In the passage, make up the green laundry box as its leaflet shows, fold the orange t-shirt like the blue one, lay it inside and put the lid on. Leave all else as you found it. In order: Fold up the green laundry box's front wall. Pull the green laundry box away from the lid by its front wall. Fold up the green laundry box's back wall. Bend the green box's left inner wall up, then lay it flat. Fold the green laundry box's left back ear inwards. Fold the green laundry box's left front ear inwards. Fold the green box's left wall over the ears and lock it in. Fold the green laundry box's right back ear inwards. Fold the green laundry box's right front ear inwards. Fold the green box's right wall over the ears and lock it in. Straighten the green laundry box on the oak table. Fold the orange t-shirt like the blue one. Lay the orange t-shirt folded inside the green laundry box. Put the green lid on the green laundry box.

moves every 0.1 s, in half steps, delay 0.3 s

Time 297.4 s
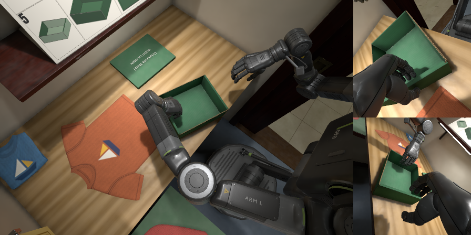C569 R587671361480598496405480478052t515513625i521580626m504580625r488581621l473583610e672684363 L513703327492600495413490452025t515472623i521432625m504431625r487431622l473428609e529634256

R502498498
hold
hold
R504498497 L504498497
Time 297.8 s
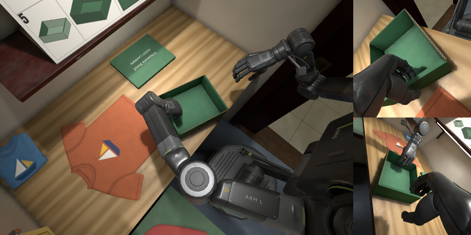C569 R588671361480598495404480479052t515513625i521580626m504580625r488581621l473583610e672684363 L513704328492600495413490452029t515475625i521431625m504431625r487431622l473428609e529634257

R505496495
hold
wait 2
Lt500497500i500501500m500502500r500503500l500502500
Lt500494500i500504500m500505500r500506500l500505500
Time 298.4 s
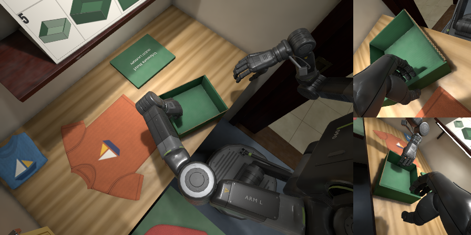C569 R588670361480598495404479479052t515513625i521580626m504580625r488581621l473583610e673684363 L513704327491599495413490452029t515475625i521431625m504431625r487431622l473428609e529634256

hold
Lt500495500i500504500m500505500r500506500l500505500
Lt500501500i500504500m500505500r500506500l500504500
Li500504500m500505500r500506500l500504500
Li500504500m500505500r500506500l500504500
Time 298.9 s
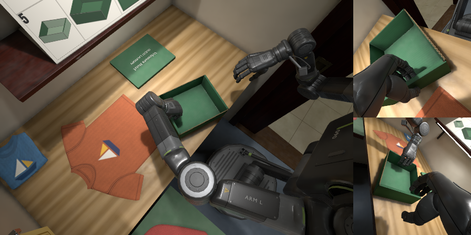C569 R588670361480598495404480479052t515513625i521580626m504580625r488581621l473583610e673684363 L513704327492599495413490452020t515470625i521434625m504436625r487436622l473433609e529634256

Li500504500m500505500r500506500l500504500
Li500504500m500505500r500506500l500504500
Li500504500m500505500l500504500
Li500504500m500505500r500501499l500504500
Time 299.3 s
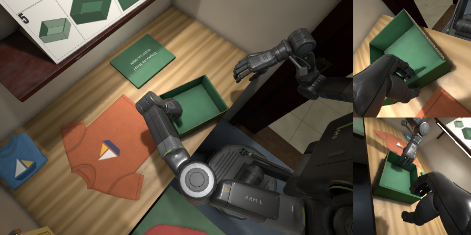C569 R588670361480598495404480479052t515513625i521580626m504580625r488581621l473583610e673684363 L513704327492600495413490452016t515471625i521439625m504442625r487444622l473438609e529634256

Li500505500l500504500
Li500505500l500504500
Li500505500m500500499l500503500
Lt501485496i500505498m500504498r501501500l500506500
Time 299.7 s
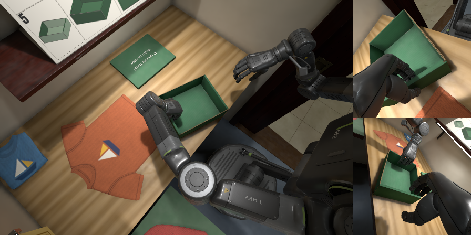C569 R588670361480598495404480479052t515513625i521580626m504580625r488581621l473583610e673684363 L514704327492600495413490452011t515472625i521444625m504448626r487448622l473443609e529634256

Lt503471490i499510494m501508496r501503499
Lt504462483i498516491m501511494r501504498l500503500
Lt504465484m501512494
L500498498i497519491m501513494l500501500
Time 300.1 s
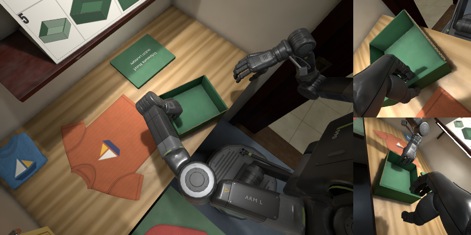C569 R588670361480598495404480479052t515513625i521580626m504580625r488581621l473583610e673684363 L513704327491599495413490452006t515469624i521449625m504448625r488448621l472449609e529634256

Li496518491
Lt502466484m500513493
L500496498
hold
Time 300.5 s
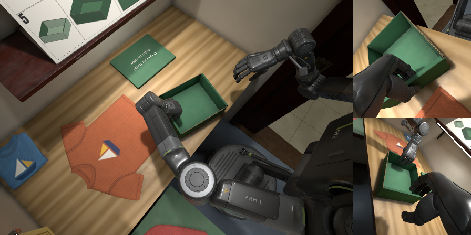C569 R588670361480598495404480479052t515513625i521580626m504580625r488581621l473583610e673684363 L513704327492600495413490452004t517467624i523448625m506449626r488449620l472451609e529634256

hold
L500498498
hold
L500498498
L500498498m497514492
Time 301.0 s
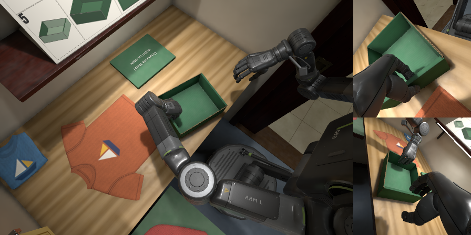C569 R588670361480598495404480479052t515513625i521580626m504580625r488581621l473583610e673684363 L513704327492600495413490452003t517467624i520449624m508449626r488450620l472451609e529634256

hold
hold
Lm500513493
hold
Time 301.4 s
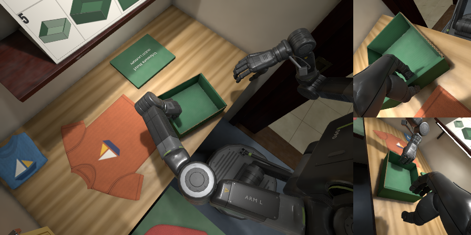C569 R588670361480598495404480479052t515513625i521580626m504580625r488581621l473583610e673684363 L513704327492600495413490452003t516467624i520449625m507449626r488450620l472451609e529634256

hold
hold
L509498505500494502500
L516498511500488502500
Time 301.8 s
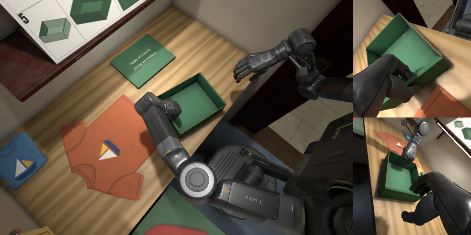C569 R588670361480598495404480479052t515513625i521580626m504580625r488581621l473583610e673684363 L513704327492600495413490452003t515467624i519448625m504449626r488450620l472451609e529634256

L523496514500484500500t503466484r500501500
L523496514500484500500
L523496514500484500500
L523498514500484500500
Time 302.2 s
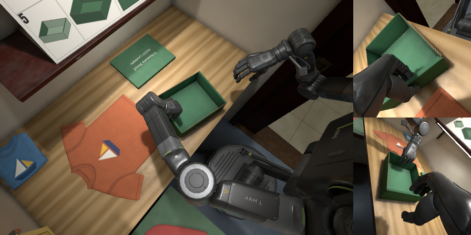C569 R588670361480598495404480479052t515513625i521580626m504580625r488581621l473583610e673684363 L514704328491599495415490449003t515467624i519448625m504449626r488450620l472451609e529634255

L525498514500484500500
L525498514502486502500
L523496514502484502500
L523498514500484500500
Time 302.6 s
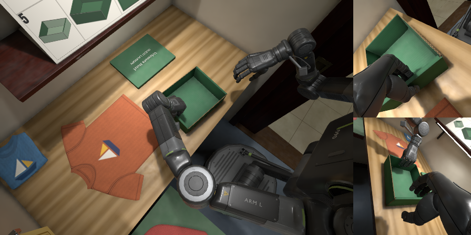C569 R588670361480598495404480479052t515513625i521580626m504580625r488581621l473583610e673684363 L518704331492599493421490440003t515467624i519448625m504449626r488450620l472451609e529634254

L523498514500484500500
L523498514500486500500
L514496508
hold
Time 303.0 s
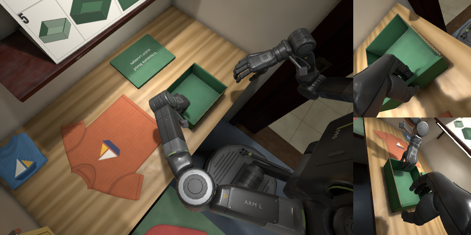C569 R588670361480598495404480479052t515513625i521580626m504580625r488581621l473583610e673684363 L523704334493599493428490432003t515467624i519448625m504449626r488450620l472451609e528634252

hold
hold
Lt500482494i501509496m501507496
Lt500501500i500501500m500501500r500501500
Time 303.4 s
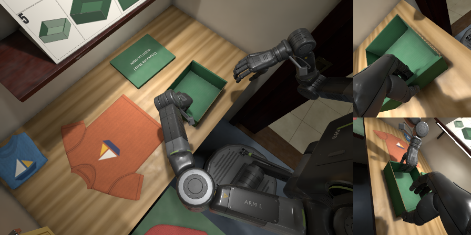C569 R588670361480598495404480479052t515513625i521580626m504580625r488581621l473583610e673684363 L525704336493600493432490428003t515467624i519448625m504449626r488450620l472451609e528634252

L500498500500498502500i500499500m500499500r500499500l500499500
Lt500501500i499499500m500498500r500498500l500498500
Lt500501500i499498500m500498500r500497500l500497500
Li499497500m500497500r500496500l500496500
Lt500506500i500490500m500488500r500491500l499489500
Lt500509499i501487500m500486499r500486501l500484500
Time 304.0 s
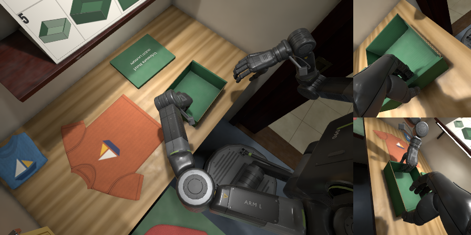C569 R588670361480598495404480479052t515513625i521580626m504580625r488581621l473583610e673684363 L525704336493599493432490427008t516470624i519446625m504448626r488450620l472450609e528634252

Lt500506500i502489501m500488500r500486501l500487500
Lt500501500i502494500m500494500l500491500
Lt500498500l500494500
hold
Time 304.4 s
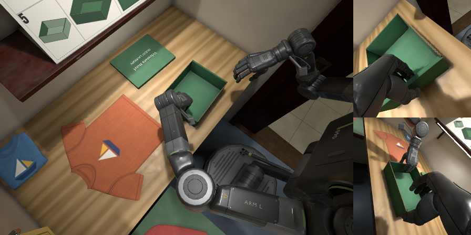C569 R588670361480598495404480479052t515513625i521580626m504580625r488581621l473583610e673684363 L525704336493599493433490427023t515475624i519437625m504437626r488440621l472439609e528634252

hold
hold
hold
hold
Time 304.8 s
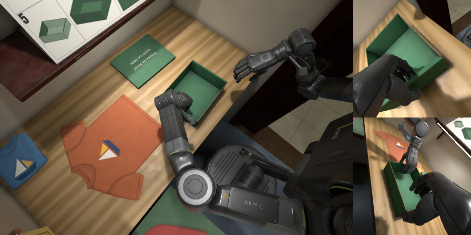C569 R588670361480598495404480479052t515513625i521580626m504580625r488581621l473583610e673684363 L525704336493599493433490427030t515476624i521431625m504431626r488431621l472429609e528634252

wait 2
L502490498t500506500i500494500m500494499r500493500l500494500e498488500
L502476498t500508500i500491500m500491499r500491500l500491500
L500464498m500492500
L502460498
L502460498
L501460496
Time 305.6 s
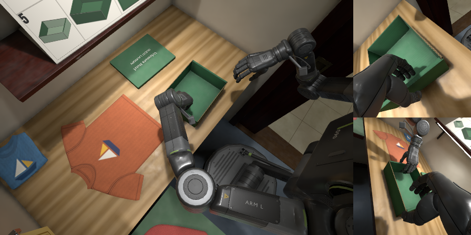C569 R588670361480598495404480479052t515513625i521580626m504580625r488581621l473583610e673684362 L525701336493599493433490427042t515482624i521424625m504424625r488424621l472421609e528632252

L499462494500498498500t500506500i500495500m500495500r500495500l500496500
L497464492502494498500
L496466489502492498500l500496500
L496466489504490499500
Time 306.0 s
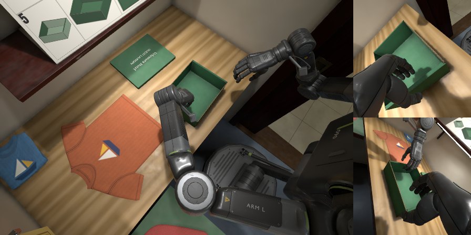C569 R588671361480598495404480479052t515513625i521580626m504580625r488581621l473583610e673684362 L525693336492599493433490427047t515484624i521422625m504422625r488422621l472420609e527628250

L496466487504490497500
L498466488504488497500e494480475
L498466488502488498500
L498466488502490498500
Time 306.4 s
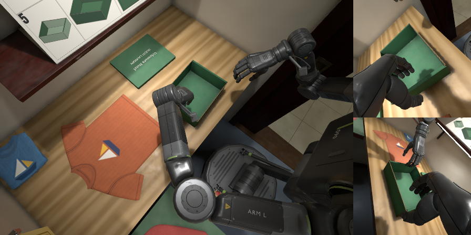C569 R588670361480598495404480479052t515513625i521580626m504580625r488581621l473583610e673684362 L524687334494600494437492423057t515489624i521418625m504417625r488417621l472415609e525626246

L496474490502492498500
L499484494
hold
hold
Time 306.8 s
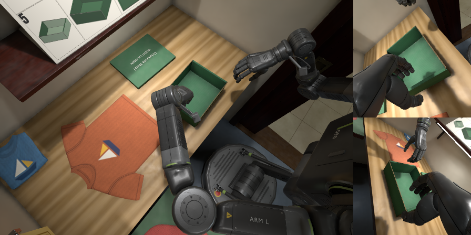C569 R588670361480598495404480479052t515513625i521580626m504580625r488581621l473583610e673684362 L524681332496600495443494418057t515489624i521418625m504417625r488417621l472415609e524622242

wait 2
L506500501
L513502504502502500500
L524504510e503520504
L531504513502502500500e503532508
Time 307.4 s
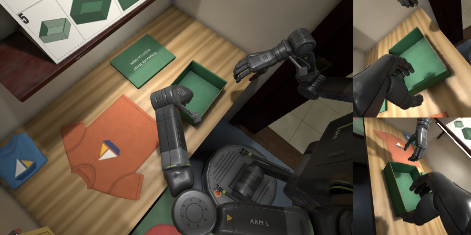C569 R588670361480598495404480479052t515513625i521580626m504580625r488581621l473583610e673684362 L523680331497600496444495418057t515489624i521418625m504417625r488417621l472415609e524621240

L538506518504502499500e505542507
L542504519506500499500e507548507
L544502521508498499500e511556504
L542498521510496500500e515562504
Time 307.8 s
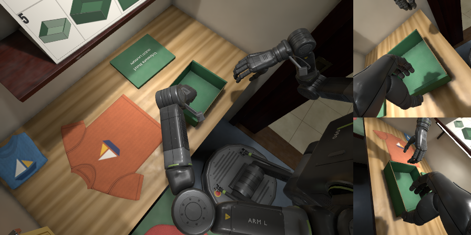C569 R588671361480598495404480479052t515513625i521580626m504580625r488581621l473583610e673684362 L528681334497600497443496418057t515489624i521418625m504417625r488417621l472415609e524625241

L538496522510492500500e519568503
L530492521512486500500e522574500
L521490517514480500500e528578497
L508486511516476499500e533580490
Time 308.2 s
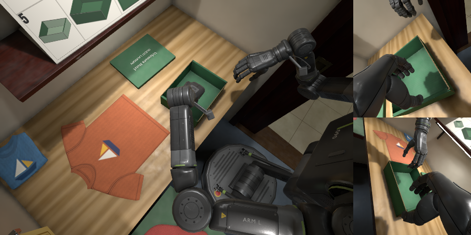C569 R588670361480598495404480479052t515513625i521580626m504580625r488581621l473583610e673684363 L536681338497600502444501417057t515489624i521418625m504417625r488417621l472415609e526635242

L494484503518470497500e538580487
L479486493518462497500e544580482
L462486482516456497500e547578478
L450490470513450496500e551574477
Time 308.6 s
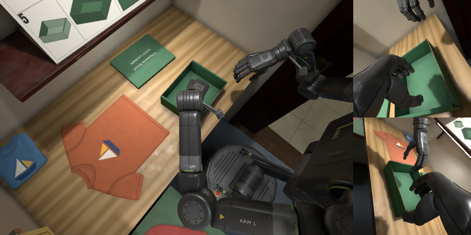C569 R588670361480598495404479479052t515513625i521580626m504580625r488581621l473583610e673684363 L539679342497599512456509411057t515489624i521418625m504417625r488417621l472415609e532650241

L438494458513448494500e552570473
L432500445511444494500e554564471
L428506433510444496500e555558468
L428510423506444497500e553550469
